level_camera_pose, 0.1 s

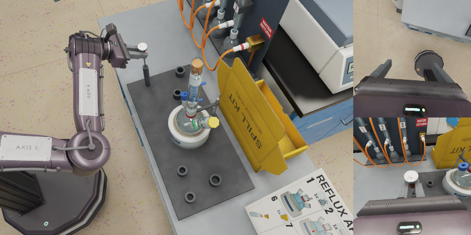R -106 730 615, 80 50 33, 38 0 -93, 14. L -441 665 853, 0 100 0, 50 0 -87, 110. Camera 938, 1 89 45, 100 -1 0
R473683404580550533538500407014 L390666463500600500550500413110

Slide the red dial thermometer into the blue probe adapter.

R474672404580550533538500407000
